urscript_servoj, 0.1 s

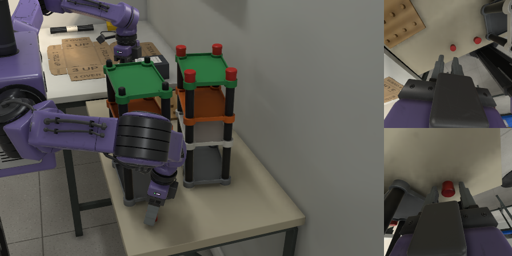R joints 108 46 44 120 83 64 -111, 353 -172 21, -22 10 -97, -43 -90 0, 52. L joints 150 72 36 126 -43 -102 37, 401 299 222, 0 0 -100, -64 -77 0, 22. Torso joints 708. Base. Camera 137 -1114 821, 29 83 -49, 95 -32 1
servoj([1.8764, 0.8078, 0.7603, 2.0961, 1.4542, 1.1179, -1.9379]) # right
rq_move(113) # right
servoj([2.6175, 1.2519, 0.6280, 2.1946, -0.7485, -1.7738, 0.6390]) # left
rq_move(196) # left
set_torso([0.708])
set_base([0.000, 0.000, 0.0000])

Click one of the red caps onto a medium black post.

servoj([1.8758, 0.8073, 0.7606, 2.0951, 1.4546, 1.1179, -1.9383]) # right
rq_move(222) # right
set_base([0.000, 0.000, 0.0002])
